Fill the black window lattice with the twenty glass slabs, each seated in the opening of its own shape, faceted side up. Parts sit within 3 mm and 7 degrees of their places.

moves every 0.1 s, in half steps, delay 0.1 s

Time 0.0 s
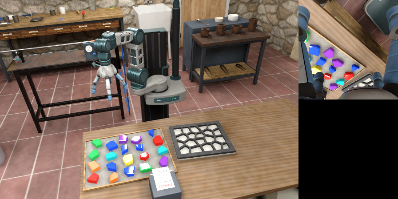C534 R436671535500600500599500516160t500407658i593500658m500593658r407500658e472615597

hold
R500494500
R500482500e500482500
R500466500e500464500
R500450500e500454500
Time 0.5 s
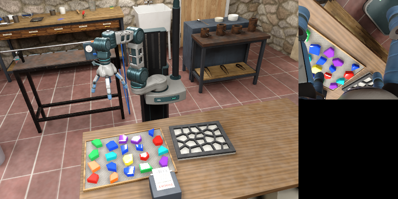C534 R436669535500600500599500516160t500407658i593500658m500593658r407500658e473613597

R500442500e500456500
R502450500e500458500
R500458500e500458498
R500458500e500458498
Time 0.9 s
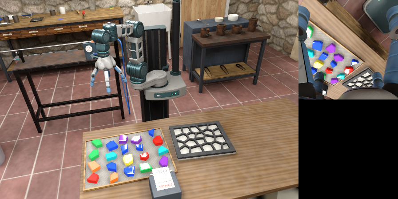C534 R436659535500600500599500516160t500407658i593500658m500593658r407500658e473604597

R500458500e500458498
R500470500e500458500
R500486500e498472499
Re498490499
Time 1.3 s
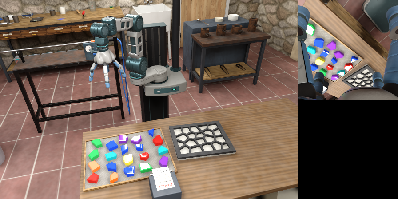C534 R436650535500600500599500516160t500407658i593500658m500593658r407500658e473595597

hold
hold
hold
hold
B500500498
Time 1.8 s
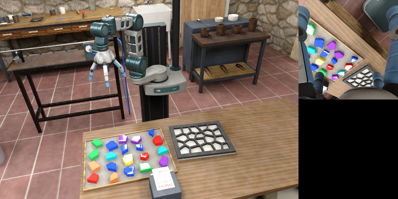C534 R436650535500600500599500516160t500407658i593500658m500593658r407500658e473594597

B500500493
B500500485
B500500477
R499500502 B500500470
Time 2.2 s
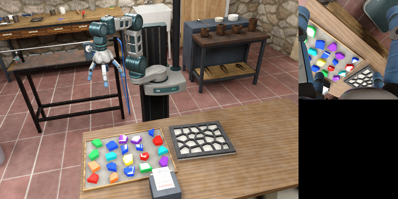C534 R434650537500600500599500514160t500407658i593500658m500593658r407500658e472594597

B500500463
B500500456
B500500449
B500500443
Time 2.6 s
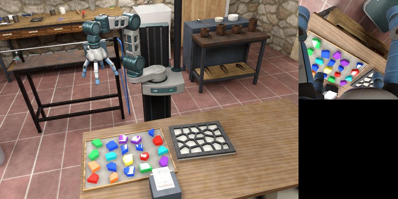C534 R422650546500600500600500502160t500407658i593500658m500593658r407500658e468594601

B500500438
R498500500 B500500434
B500500429
B500500425
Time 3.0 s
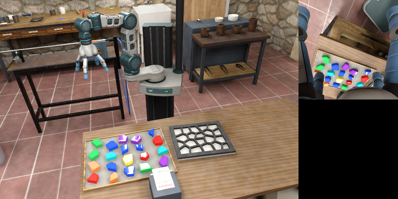C534 R408650561500600500599500485160t500407658i593500658m500593658r407500658e462594608

R500500502 B500500422
B500500419
B500500417
B500500416
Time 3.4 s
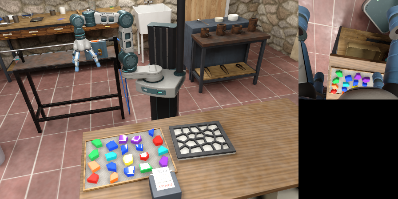C534 R392650589500600500592500460160t500407658i593500658m500593658r407500658e457594619

B500500416
B500500416
B500500417
B500500419
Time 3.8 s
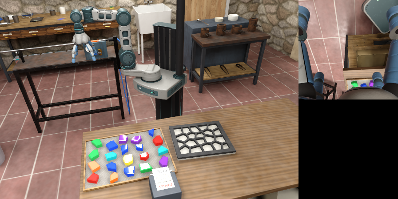C534 R384650618500600500579500438160t500407658i593500658m500593658r407500658e454594631

B500500422
B500500425
B500500428
B500500433
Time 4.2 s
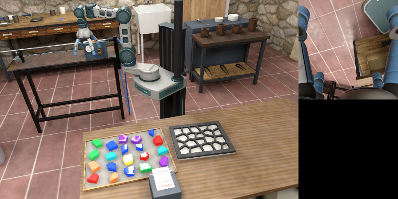C534 R383650643500600500564500423160t500407658i593500658m500593658r407500658e454594643

B500500438
B500500444
R500498498 B500500450
B500500457
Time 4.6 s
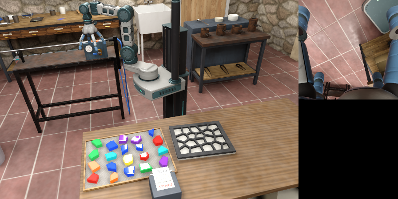C534 R387650668500600500547500412160t500407658i593500658m500593658r407500658e456594652

B500500463
B500500470
R500500498 B500500478
B500500486
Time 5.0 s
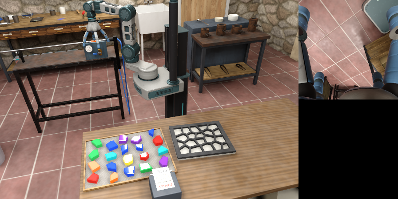C534 R391650680500600500537500407160t500407658i593500658m500593658r407500658e458594657

B500500493
B506500498
B519500501
B535500501
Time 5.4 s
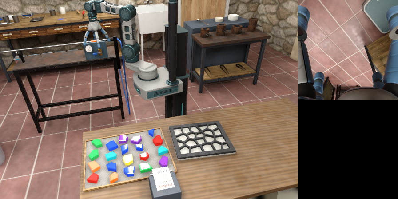C534 R390650682500600500535500406160t500407658i593500658m500593658r407500658e458594658

B546500501
B550500501
B547500501
B537500501
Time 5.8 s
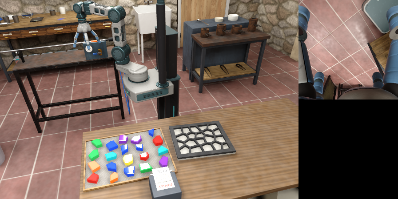C534 R371650674500600500535500407160t500407658i593500658m500593658r407500658e441594651

B521500500
B507500501
B500500506
B499500514
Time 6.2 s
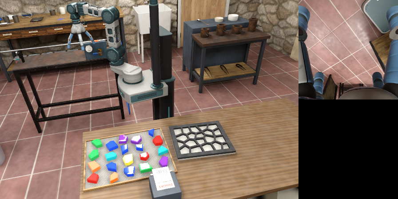C534 R364650671500600500536500407160t500407658i593500658m500593658r407500658e431594648

B500500523
R499500496 B500500531
B500500537
B500500543
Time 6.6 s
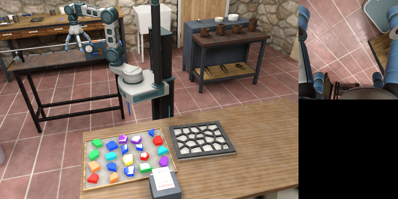C534 R361650662500600500543500410160t500407658i593500658m500593658r407500658e430594645

B500500549
B500500556
B500500561
R500500498 B500500566
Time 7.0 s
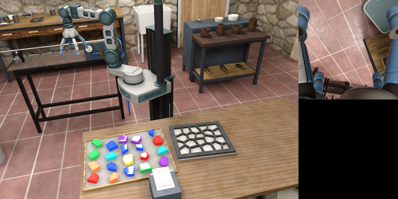C534 R357650647500600500554500416160t500407658i593500658m500593658r407500658e428594638

B500500570
B500500574
B500500577
B500500580
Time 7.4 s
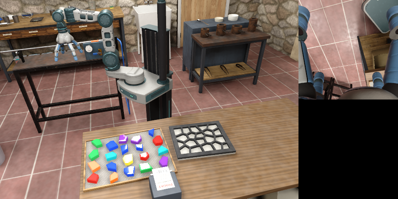C534 R355650618500600500572500431160t500407658i593500658m500593658r407500658e426594628

B500500583
B500500584
B500500585
B500500584
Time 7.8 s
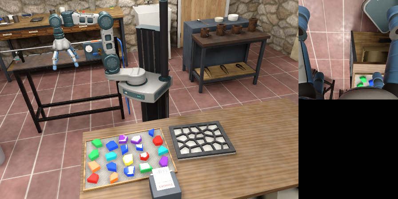C534 R361650588500600500587500451160t500407658i593500658m500593658r407500658e427594616

B500500584
B500500582
B500500580
B500500577
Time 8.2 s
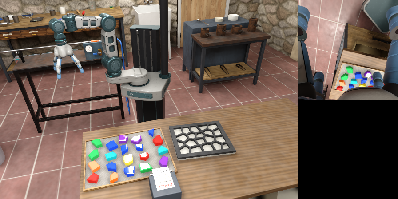C534 R374650561500600500597500474160t500407658i593500658m500593658r407500658e431594604

B500500574
B500500570
B500500565
B500500560
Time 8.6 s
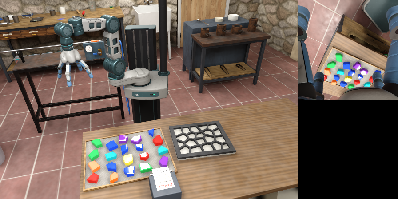C534 R390650540500600500600500496160t500407658i593500658m500593658r407500658e437594594

B500500554
B500500548
B500500541
R498500500 B500500534
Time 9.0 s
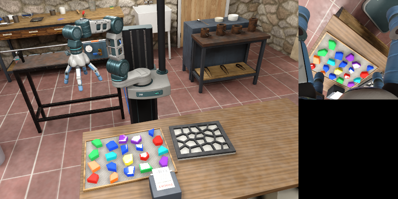C534 R403650529500600500599500510160t500407658i593500658m500593658r407500658e443594589

B500500527
B500500520
B500500513
R499500502
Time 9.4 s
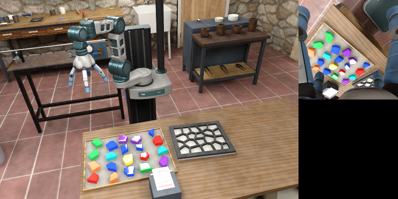C534 R412650523500600500598500520160t500407658i593500658m500593658r407500658e446594586

hold
hold
hold
hold
B504500500
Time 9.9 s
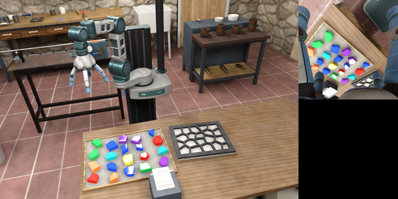C534 R413650523500600500598500520160t500407658i593500658m500593658r407500658e447594586

B515500502
B531500503
B542500504
B544500504
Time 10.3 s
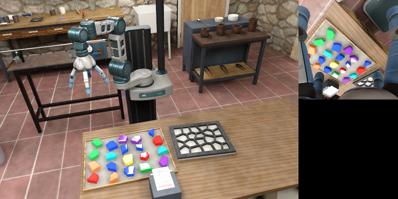C534 R414650517500600500598500520160t500407658i593500658m500593658r407500658e448594579

B537500504
B524500503
hold
hold
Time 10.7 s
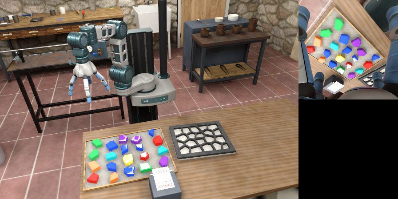C534 R419650500500600500598500521160t500407658i593500658m500593658r407500658e452594563

hold
hold
hold
hold
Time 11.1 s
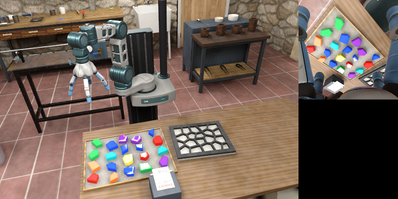C534 R419650500500600500598500521160t500407658i593500658m500593658r407500658e452594563

hold
Ri505500498r495500498
Ri514500493r486500493
Ri520500489r480500489
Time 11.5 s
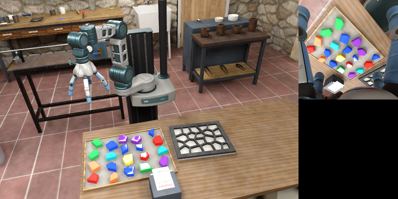C534 R419650500500600500598500521160t500407658i593500658m500593658r407500658e452594563

Ri520500488r480500488
Ri517500488r483500488
Ri513500490r487500490
hold
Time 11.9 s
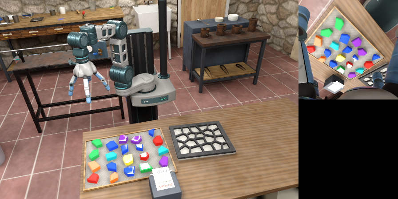C534 R419650500500600500598500521160t500407658i616500645m500593658r384500645e452594563

Ri505500496r495500496
R502500500t500504500m500496500
R513508495t500512500m500488500
R528516489
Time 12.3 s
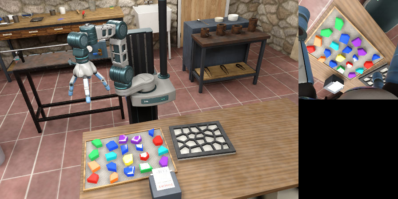C534 R419650500500600500598500521160t500407658i624500638m500593658r376500638e452594563

R541524483500502500500t500511500m500489500
R546528480t500511500m500490500
R548532479500502500500t500511500m500489500
R550532479500502500500t500511500m500490500
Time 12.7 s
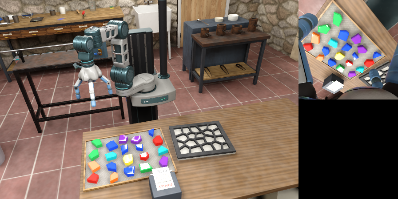C534 R426655497500600500598500520137t500422658i624500638m500579658r376500638e454594563

R550532479500502500500t500511500m500490500
R549532481500502500500t500511500m500490500
R549534481t500511500m500489500
R548534479500502500500t500511500m500489500
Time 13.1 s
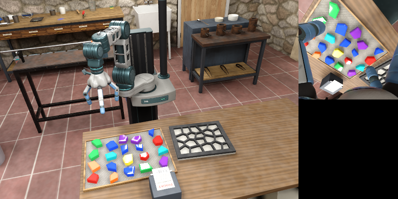C534 R437662492500600500598500519111t500437658i624500638m500567658r376500638e457594562

R546534480t500512500m500489500
R546536480t500512500m500489500
R547538482500502498500t500512500m500488500
R547538482t500512499m500488499
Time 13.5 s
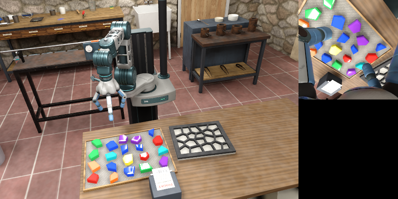C534 R447669488500600501598500518084t500451658i624500638m500554658r376500638e459594558

R545538482498502500500t500506499m500487499
R543540483498502500500t500501499m500498499
R541542483t500506499i499500501m500492498r501500501
R541542483t500502500i500500499m500497500r500500499
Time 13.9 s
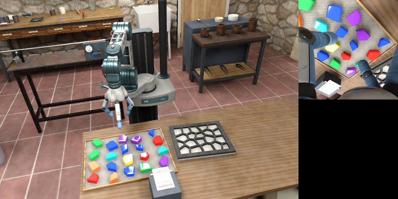C534 R456678484500600500599500516062t500461657i624500638m500541657r376500638e462594554

R541544483500502500500t500505499i499500501m500490498r501500501
R539546484t500499501i501500499m500499501r499500499
R537548484t500505499i499500501m500493498r501500501
R536548487t500499501i500500499m500502501r500500499
